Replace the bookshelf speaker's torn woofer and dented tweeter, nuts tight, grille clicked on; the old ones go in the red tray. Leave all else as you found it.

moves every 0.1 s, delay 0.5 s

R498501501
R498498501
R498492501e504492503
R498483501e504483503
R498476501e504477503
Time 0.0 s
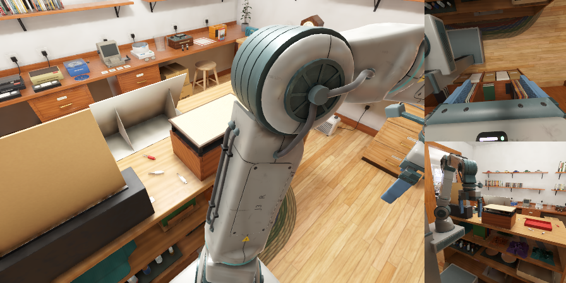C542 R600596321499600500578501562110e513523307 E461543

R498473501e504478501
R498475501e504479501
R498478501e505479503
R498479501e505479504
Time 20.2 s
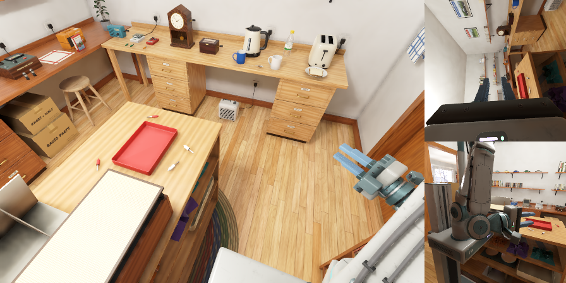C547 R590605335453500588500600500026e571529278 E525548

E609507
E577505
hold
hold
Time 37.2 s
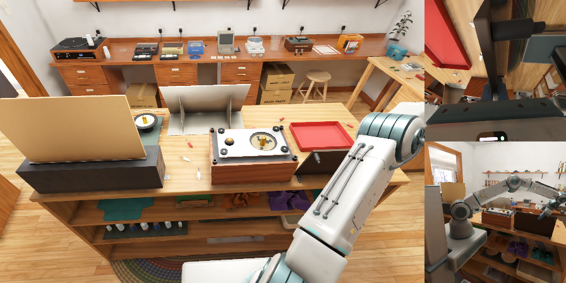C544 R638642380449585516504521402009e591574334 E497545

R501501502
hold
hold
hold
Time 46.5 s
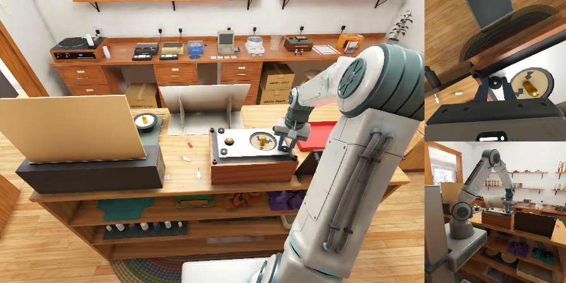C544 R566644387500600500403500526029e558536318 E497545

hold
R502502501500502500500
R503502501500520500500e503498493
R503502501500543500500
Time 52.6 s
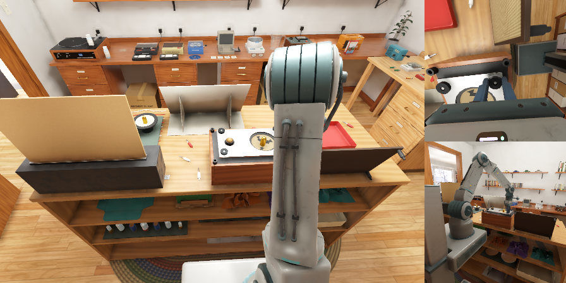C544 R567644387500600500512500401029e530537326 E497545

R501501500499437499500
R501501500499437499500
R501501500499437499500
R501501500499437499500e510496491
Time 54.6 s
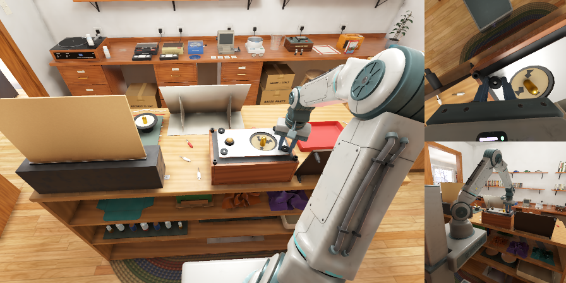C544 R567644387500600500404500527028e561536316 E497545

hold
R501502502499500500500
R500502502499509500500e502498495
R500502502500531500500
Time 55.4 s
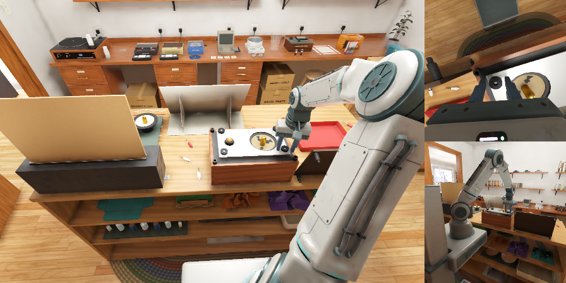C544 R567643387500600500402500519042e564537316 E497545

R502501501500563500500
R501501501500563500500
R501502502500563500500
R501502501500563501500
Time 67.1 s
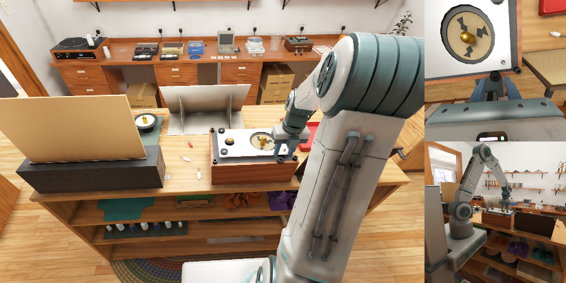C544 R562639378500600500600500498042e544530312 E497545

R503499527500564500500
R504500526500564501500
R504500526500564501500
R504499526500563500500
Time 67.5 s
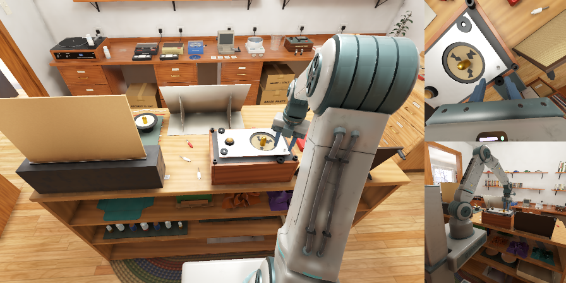C544 R562636385500600500581500442042e541531315 E497545

R503499526501563500500
R503499526501564500500
R504499526500564500500
R504499527500563500500e490514516
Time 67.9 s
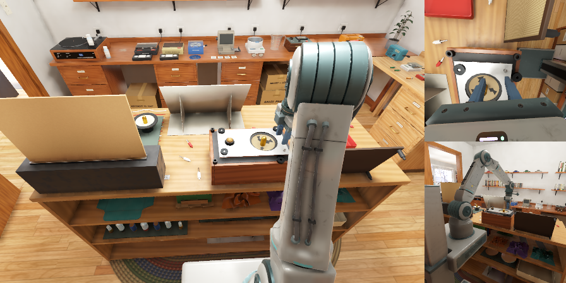C544 R563635395500600499507499400042e537535323 E497545

R504500526500562500500
R503500523501555500500
R503500519501546500500
R502500514501532500500
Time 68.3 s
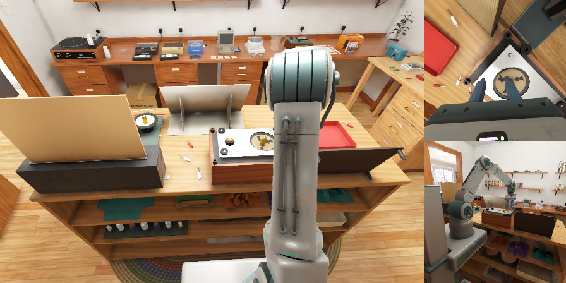C544 R564634405500600500427500431042e532541332 E497545

R502501509500521500500
R502502506500511500500
R502502505500506500500
R502501503500503500500
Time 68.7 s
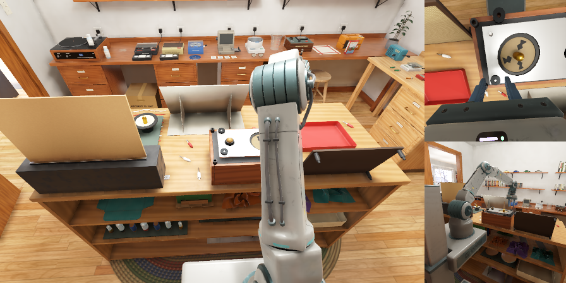C544 R565633414500600499400500504042e528549340 E497545

R502501502500502500500
hold
hold
hold
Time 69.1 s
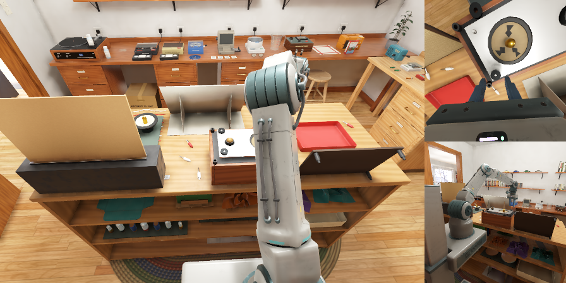C544 R566633417500600500405500531042e527553343 E497545

R500514501
R500525501
R500532501
R501527502
R501518501
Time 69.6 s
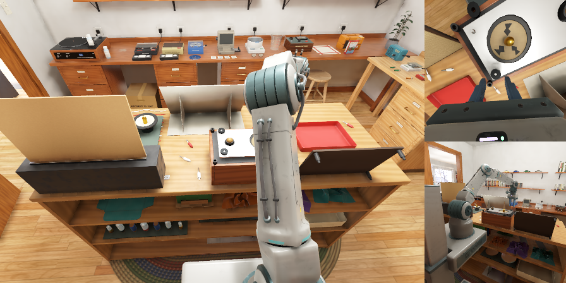C544 R566633417500600500406500533042e527553344 E497545

hold
hold
hold
R501501502500501500460
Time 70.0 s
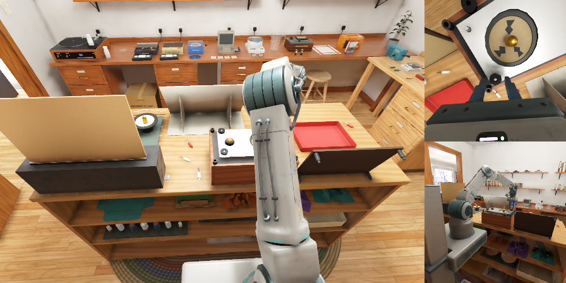C544 R566642417500600500406500533042e526556345 E497545

R501501502500501500460
R501502501500500500470
hold
hold
hold
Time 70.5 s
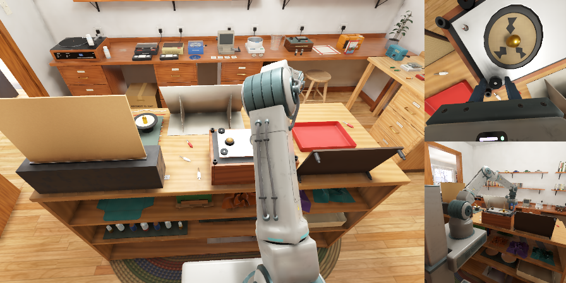C544 R566644417500600500406500533042e526557346 E497545

R501502501499476500500
R501502501499452500500
R501502501499438500500
R501502501499437500500
R501501501499437500500
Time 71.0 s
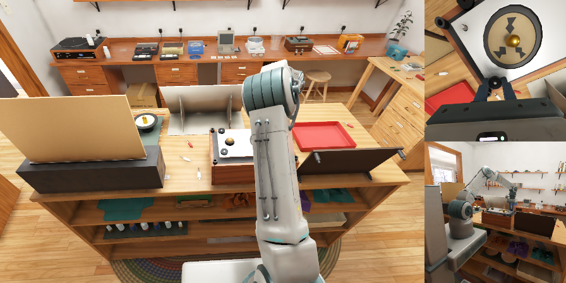C544 R565644417500600500406500534029e526557346 E497545

R501501501500437500500
R501501501500437500500
R501501501500437500500
R501501501500437499500
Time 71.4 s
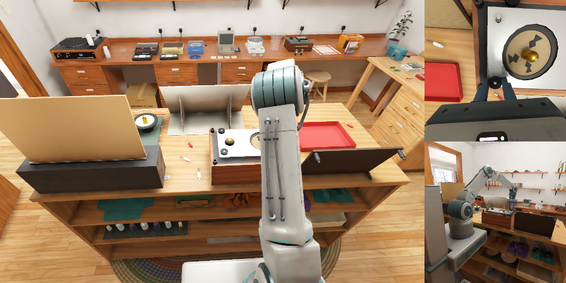C544 R565644417500600500404500472029e530555345 E497545

R501501501500437499500
R501501501500437500500
R500501501500437500500
R500501501499437500500
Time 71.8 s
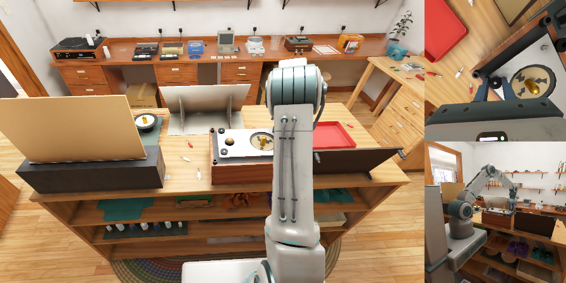C544 R565644417500600500460500409029e537553343 E497545

R500501501499437500500
R501501501499437500500
R501501501499437500500
R501501501500437499500
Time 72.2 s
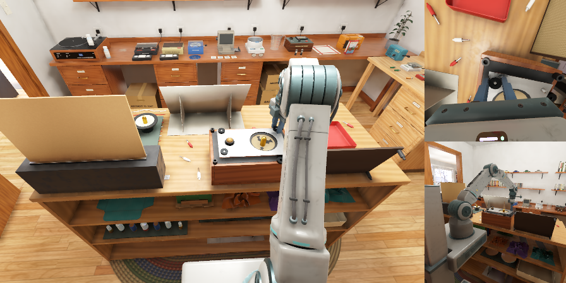C544 R566644417500600500544500410029e543552342 E497545

R501501501500437499500
R500501501500437499500
R500501500499437499500
R500501500500437499500
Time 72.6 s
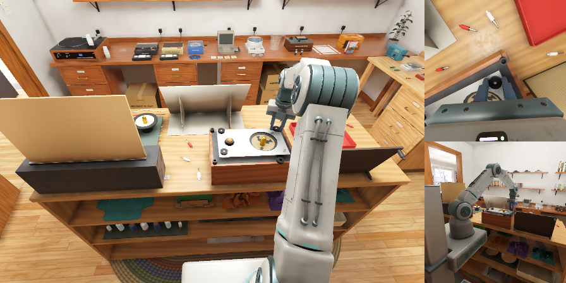C544 R565644417500600500597500475029e549551340 E497545

R501501500500437499500e520499491
R501501500500437500500
R500501501500437500500
R500501501500437500500
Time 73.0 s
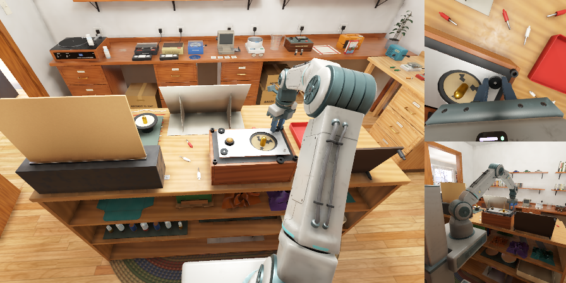C544 R565644417500600500581500558029e556552338 E497545

R500501501500437500500
R500501501500437500500
R500501500500437500500
R500501500500437500500
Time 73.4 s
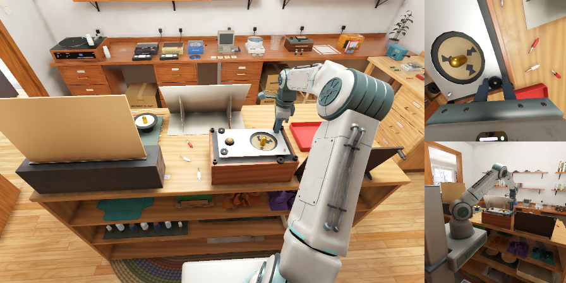C544 R566644417500600500508500600029e563554337 E497545

R500501500500441500500
R500501501500461500500
hold
hold
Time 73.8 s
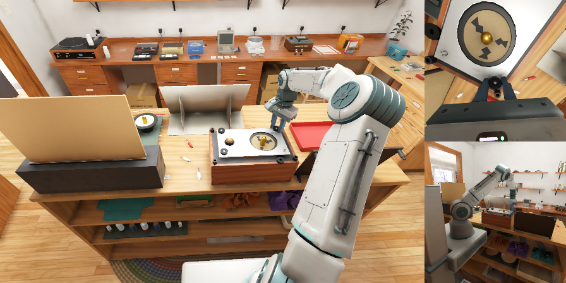C544 R566644417500600500429500571029e569556336 E497545

hold
R500501501500500500516
hold
hold
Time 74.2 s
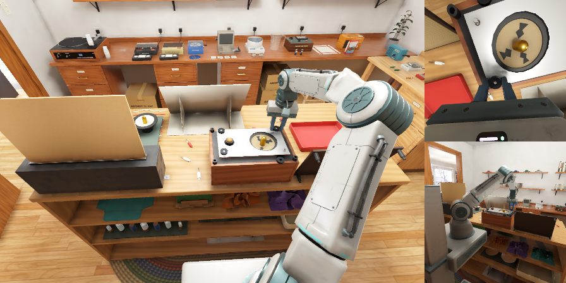C544 R566644417500600500401500512029e575559335 E497545

R501502501
R501503501499513500500
R501502501499536500500
R501502502500555500500
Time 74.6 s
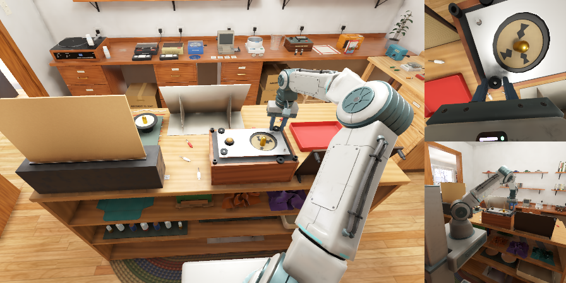C544 R565644417500600500401500511045e575559335 E497545

R501501502500562500500
R501502501500563501500
R501501502500563501500
R501502502500563500500
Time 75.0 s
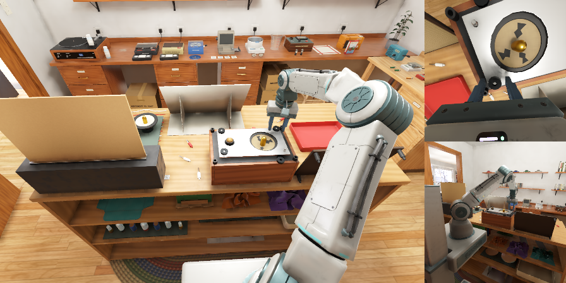C544 R565644417500600499403500522045e575559335 E497545

R501501502500563500500
R501502501500563500500e487490497
R502501501500563500500
R502502502500563501500
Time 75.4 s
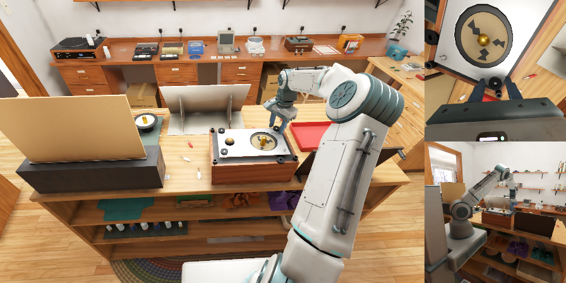C544 R565644417500600500452500588045e568556336 E497545

R501502502500563501500
R500502502500563501500
R501501501499563500500
R501501501499563500500
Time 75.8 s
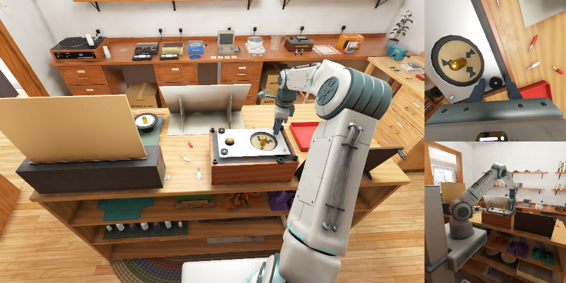C544 R566644417500600500536500593045e562553337 E497545

R501502502500562500500
R501502502500562500500
R501502501500563500500
R501501502500563501500
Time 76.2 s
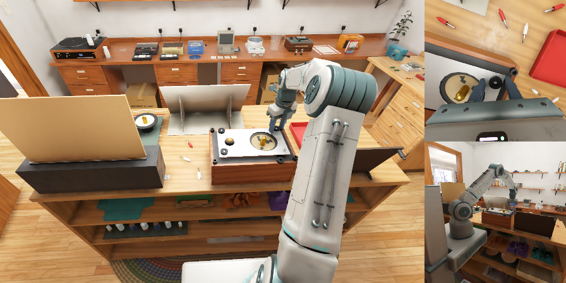C544 R565644417500600500595500532045e556552338 E497545

R501502502501563501500
R502502501500563500500
R501502501500563500500
R501501502500563500500
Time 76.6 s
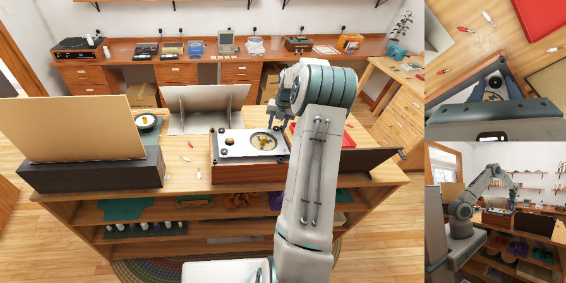C544 R566644417500600499586499449045e549551340 E497545

R501501502500563500500
R502502501500563500500
R501502502500563500500
R501502502500563500500
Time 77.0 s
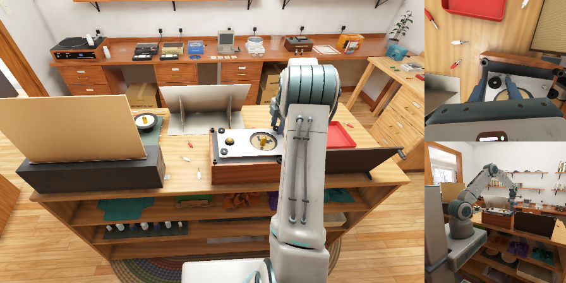C544 R566644417500600499517499401045e542552342 E497545

R501502502501562500500
R501502501501562500500
R501502501500563500500
R501502502500550501500
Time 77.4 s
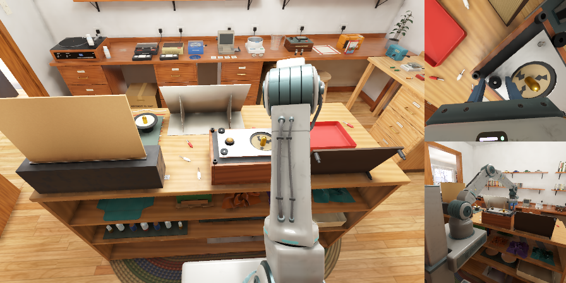C544 R566644417500600499435500424045e535553344 E497545

R501502502500527500500
hold
hold
hold
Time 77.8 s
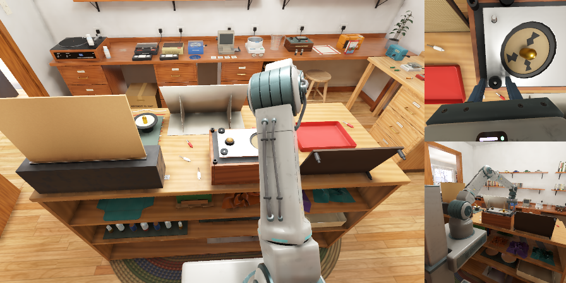C544 R565644417500600500400500499045e529555345 E497545

R501502502500500500460
R501502501500500500460
R501502501500500500470
hold
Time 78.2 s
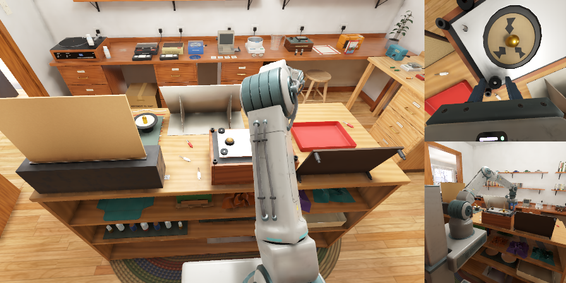C544 R565644417500600500406500534045e526557347 E497545

R501502501500496500500
R501502501500476500500
R501502501499453500500
R501502501499440500500
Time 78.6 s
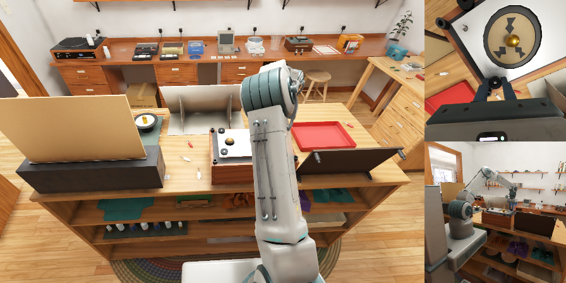C544 R565644417500600500406500534029e525557347 E497545

R501502502499437500500
R501502502499437500500
R501501502500437500500e520488490
R501501502500437500500
R501501502500437500500
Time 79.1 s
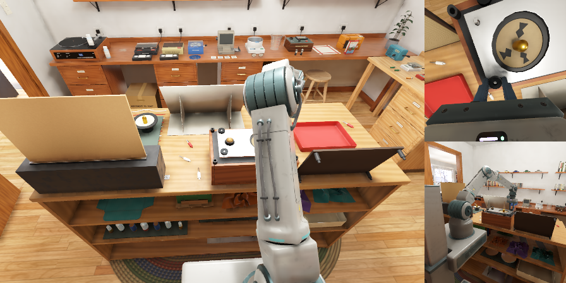C544 R565644417500600500400500504029e528556346 E497545

R501501502500437500500
R501501502499437500500
R501501502499437500500
R501501502499437500500
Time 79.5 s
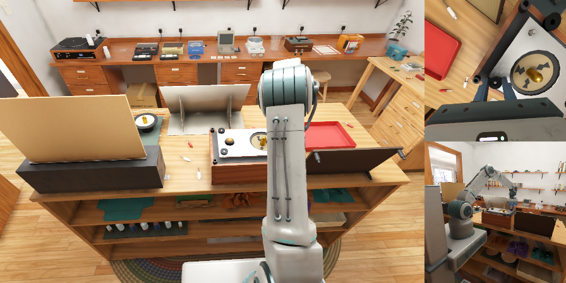C544 R566644417500600499432500426029e535553344 E497545

R501501502499437500500
R501501502499437500500
R501501502500437499500
R501501502500437499500
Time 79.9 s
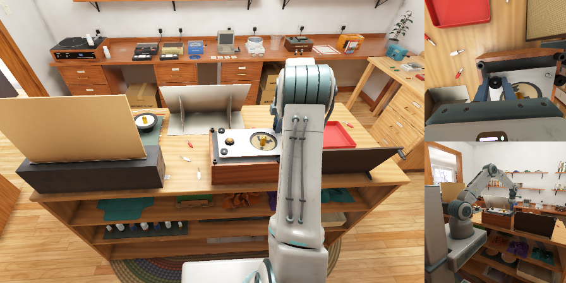C544 R566644417500600500513500401029e541552342 E497545

R501501502500437499500
R501501502500437499500
R501501502500437499500
R501501502500437499500
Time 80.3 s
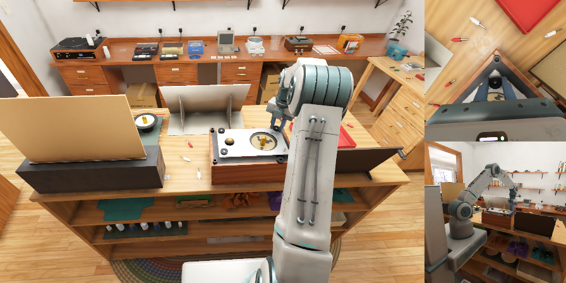C544 R566644417500600500584500446029e548551340 E497545

R501502502500437499500
R501502502500437499500
R501502502500437500500
R501502502500437500500
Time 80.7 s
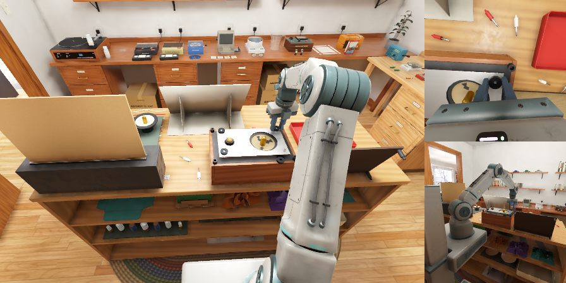C544 R566644417500600500596501529029e554552339 E497545

R501502502500437500500e520500491
R501502502500437500500
R501501502500437500500
R501501502500437500500
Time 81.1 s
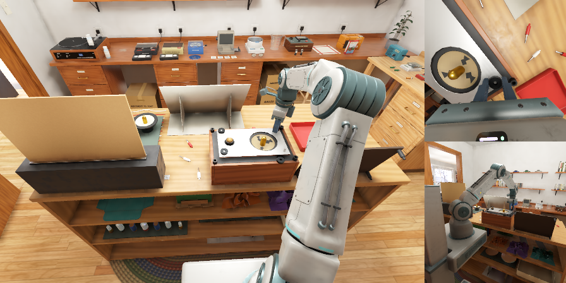C544 R566644417500600499540501592029e561553338 E497545

R501501502500438500500
R501501502500441500500
R501501502500461500500
hold
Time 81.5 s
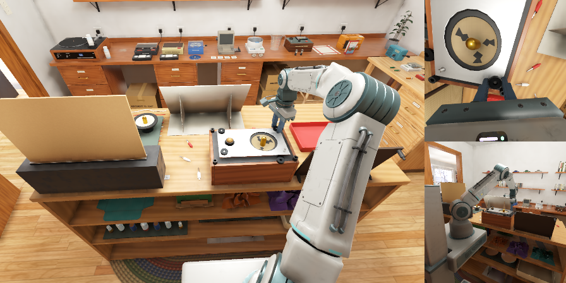C544 R566644417500600499456501590029e568556337 E497545

hold
R501502502500500500500
hold
hold
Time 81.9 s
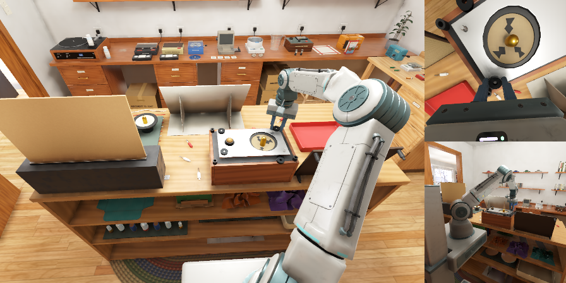C544 R566644417500600499403500526029e574559336 E497545

R501502502500500500513
hold
hold
hold
R501501501500513500500
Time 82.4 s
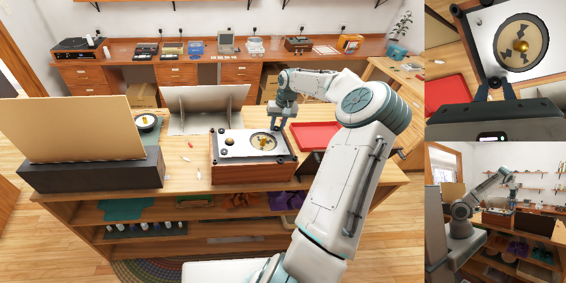C544 R566644417500600499401500511029e575560336 E497545

R501501502500536500500
R500501502500555500500
R500502502500562500500
R501502501500563500500
R501501501500563500500
